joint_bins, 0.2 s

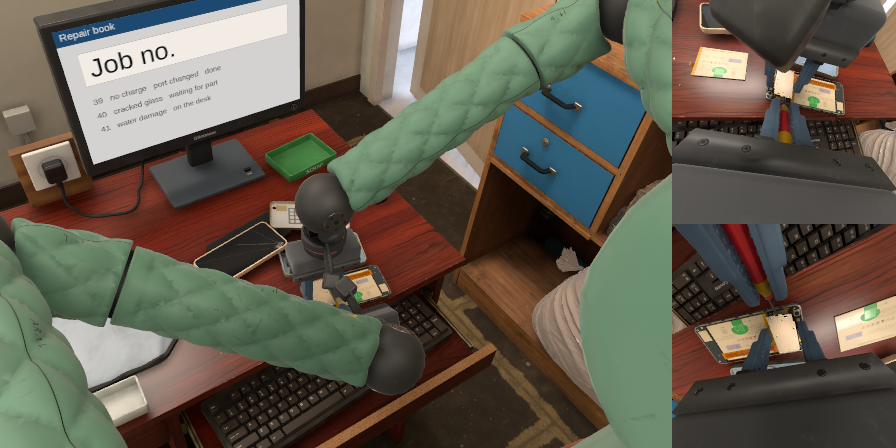R joints 97 37 -125 118 79 -60 -88, 626 -129 18, 0 0 -100, 18 98 0, 38. L joints 84 11 -123 126 14 -93 -58, 562 -120 43, 80 -15 -58, -18 -98 0, 13. Torso joints 659. Base. Camera 95 211 824, 58 -40 -71, -53 -85 4

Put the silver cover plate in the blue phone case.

129 128 128 128 128 128 128 88 128 128 128 128 128 128 128 0 128 128 128 128
